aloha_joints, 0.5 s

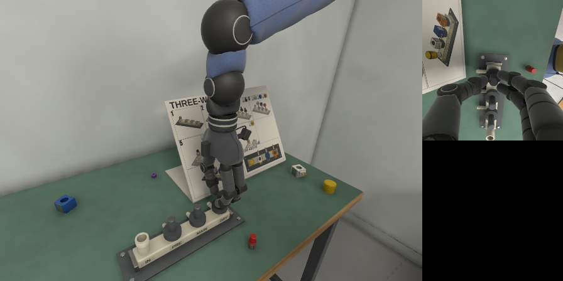R joints 103 35 -119 115 -67 1 0, 672 -167 87, 0 0 -100, -98 22 0, 18, tips 0 -21 177, 15 19 178, -15 20 178. Torso joints 785. Base. Camera 412 152 439, 60 -66 -45, -73 -68 2
[1.798, 0.614, -2.078, 2.004, -1.161, 0.011, -0.008, 0.12, 0.000, -0.021, 0.177, 0.015, 0.019, 0.178, -0.015, 0.020, 0.178, 0.785, 0.000, 0.000, 0.000]

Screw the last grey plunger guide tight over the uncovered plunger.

[1.851, 0.583, -2.160, 2.012, -1.091, 0.029, -0.942, 0.12, 0.000, -0.021, 0.177, 0.015, 0.020, 0.178, -0.015, 0.020, 0.178, 0.786, 0.000, 0.000, 0.000]
